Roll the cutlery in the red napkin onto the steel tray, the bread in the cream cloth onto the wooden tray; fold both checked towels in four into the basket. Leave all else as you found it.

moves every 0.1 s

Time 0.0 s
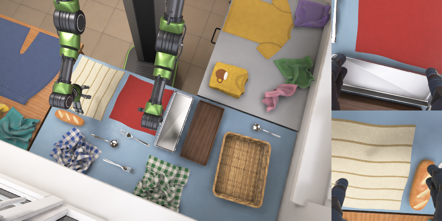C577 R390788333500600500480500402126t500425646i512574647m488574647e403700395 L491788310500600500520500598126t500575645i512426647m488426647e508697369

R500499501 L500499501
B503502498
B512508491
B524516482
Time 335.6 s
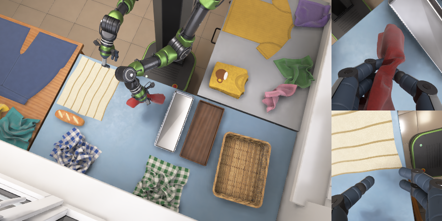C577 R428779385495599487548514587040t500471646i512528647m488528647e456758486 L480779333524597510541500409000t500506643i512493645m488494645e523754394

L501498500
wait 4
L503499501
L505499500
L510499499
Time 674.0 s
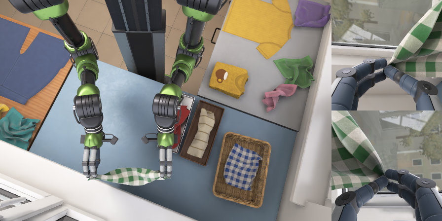C577 R441692239499509400499400491000t500494642i512506644m488506644e416711364 L504692239500509400500600509000t500505642i512492644m488493644e529711364

hold
hold
hold
hold
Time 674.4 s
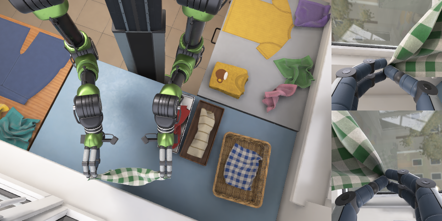C577 R441692239499509400499400491000t500494642i512506644m488506644e416711364 L504692239500509400500600509000t500505642i512492644m488493644e529711364

hold
hold
B498499493
B494497479
B488496462
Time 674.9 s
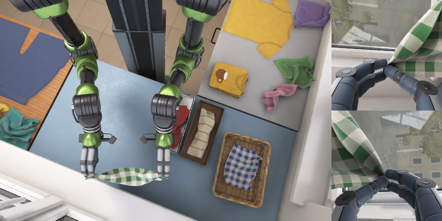C577 R437693240497509400499400491000t500494642i512506644m488506644e415711367 L500692239497509400500600509000t500505642i512492644m488493644e529711364

B484494448
B481493438
B479493433
B479493433
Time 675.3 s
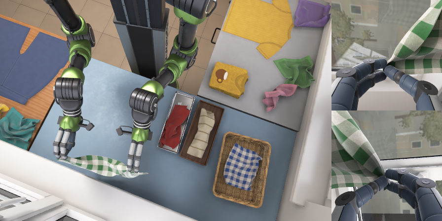C577 R414692254482509402498400491000t500494642i512506644m488506644e411711385 L476692244482509402502600509000t500505642i512492644m488493644e523711362

B482493440
B486495451
B490497465
B495498482
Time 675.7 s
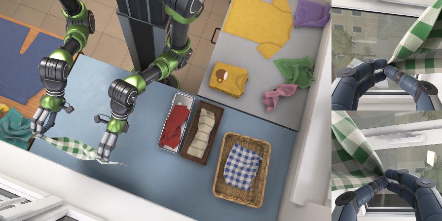C577 R391692274466509406496400492000t500494642i512506644m488506644e411711401 L451692253467509406503600508000t500505642i512492644m488493644e517711361

B495499495
B486500501
B473500501
B461500501
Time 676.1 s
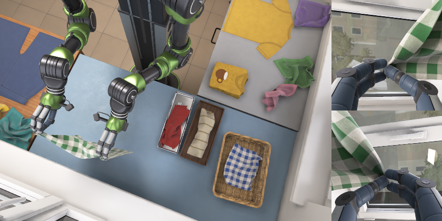C577 R391693278464510407496400491000t500494642i512506644m488506644e413711407 L450693256465510407503600509000t500505642i512492644m488493644e519711367

B451500500
B443500500
B438500500
B435500500
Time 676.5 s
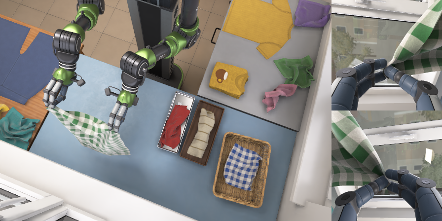C577 R399692300464508407496400492000t500494642i512506644m488506644e421711429 L458692278465509407503600508000t500505642i512492644m488493644e527711389

B435500500
B438500500
B444500501
B451500501
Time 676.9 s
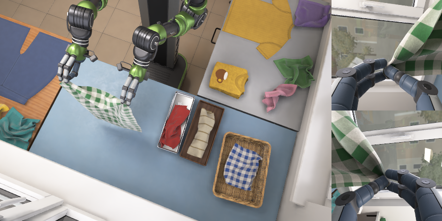C577 R409692325464509407496400492000t500494642i512506644m488506644e430711453 L467692303465509407503600508000t500505642i512492644m488493644e536711413

B459500500
B470500500
B483500500
hold
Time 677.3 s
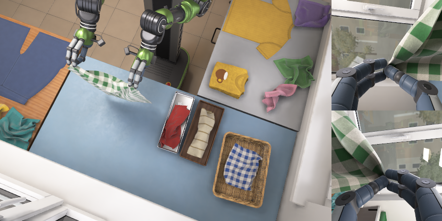C577 R415692341464508407496400493000t500494642i512506644m488506644e435711466 L474691319465508407503600508000t500505642i512492644m488493644e541711426

hold
hold
hold
hold
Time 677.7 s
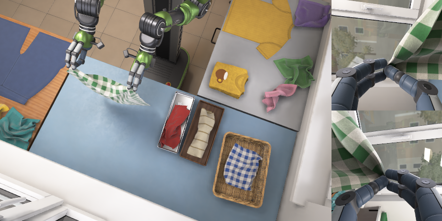C577 R414693338464509407496400492000t500494642i512506644m488506644e435711466 L473693316465509407503600509000t500505642i512492644m488493644e541711426

hold
hold
hold
hold
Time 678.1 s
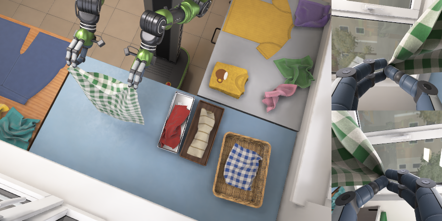C577 R415692340464509407496400492000t500494642i512506644m488506644e435711466 L474692318465509407503600508000t500505642i512492644m488493644e541711426

hold
hold
hold
hold
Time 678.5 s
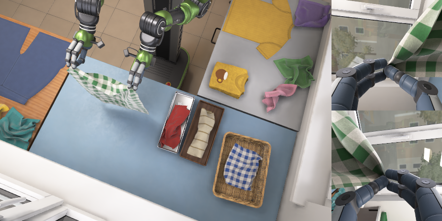C577 R414693339464509407496400492000t500494642i512506644m488506644e435711466 L473692317465509407503600508000t500505642i512492644m488493644e541711426

hold
hold
hold
R499500500 L501500500
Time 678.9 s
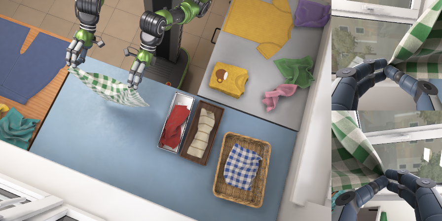C577 R414692340464509407496400492000t500494642i512506644m488506644e435711466 L473692318465509407503600508000t500505642i512492644m488493644e541711426

R498499501 L502499500
R497499503 L504499500
R496499504 L506499500
R495499504 L507499499
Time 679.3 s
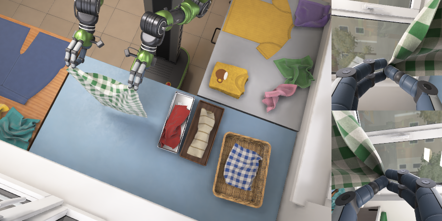C577 R414692340465509407496400492000t500494642i512506644m488506644e435711466 L474692317465509407503600508000t500505642i512492644m488493644e541711426

R494499504 L507499499
R494499503 L507499499
R494500503 L506500499
R495500503 L505500499
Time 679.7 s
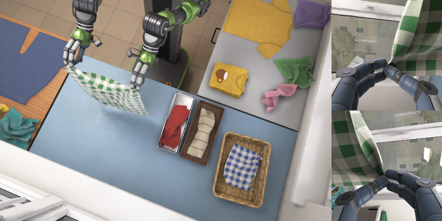C577 R412692340464509407496400492000t500494642i512506644m488506644e435711467 L476692317465509407503600508000t500505642i512492644m488493644e542711427

R496499503 L504500500
L503499500
R499499502
hold
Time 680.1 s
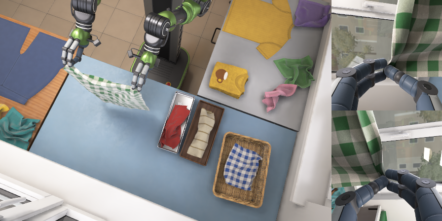C577 R410692341465509407496400492000t500494642i512506644m488506644e435711467 L477692316465509407503600508000t500505642i512492644m488493644e542711427

L501499501
hold
hold
hold
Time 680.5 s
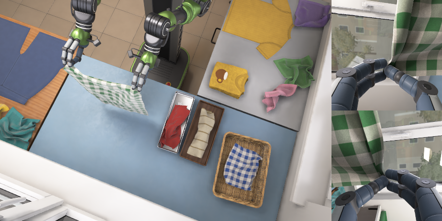C577 R410692341464509407496400492000t500494642i512506644m488506644e436711467 L477692316465509407503600508000t500505642i512492644m488493644e542711427

hold
hold
L501500501
hold
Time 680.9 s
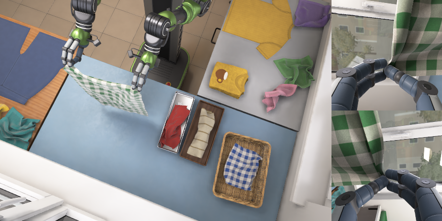C577 R410692341464509407496400492000t500494642i512506644m488506644e436711467 L477692316465509407503600508000t500505642i512492644m488493644e542711427

hold
L501499502
hold
hold
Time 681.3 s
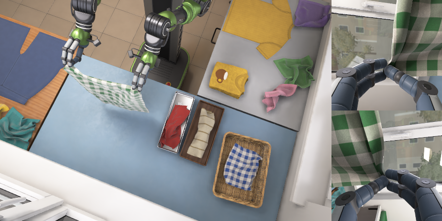C577 R410692341464509407496400492000t500494642i512506644m488506644e436711467 L477692316465509407503600508000t500505642i512492644m488493644e542711428

hold
hold
hold
hold
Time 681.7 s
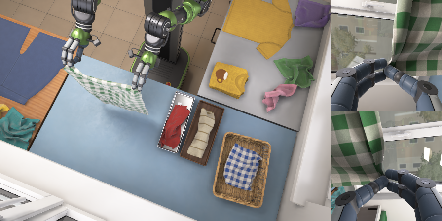C577 R410692341464509407496400492000t500494642i512506644m488506644e436711467 L477692316465509407503600508000t500505642i512492644m488493644e542711428

hold
hold
hold
hold
